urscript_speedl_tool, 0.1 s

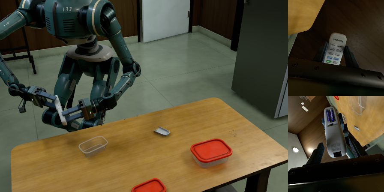R -422 671 1125, 93 18 -31, -3 90 43, 68. L -362 704 1058, -91 16 -38, 2 -90 -43, 44. Base. Camera 1385, -1 50 87, 100 2 0

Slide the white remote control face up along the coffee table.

speedl(in_tool([-0.001, 0.004, -0.041, 0.00, 0.00, 0.00]), a=5) # right
rq_move(97) # right
speedl(in_tool([0.009, -0.007, -0.096, 0.09, 0.04, 0.00]), a=5) # left
rq_move(177) # left
set_base([0.000, 0.000, 0.00])
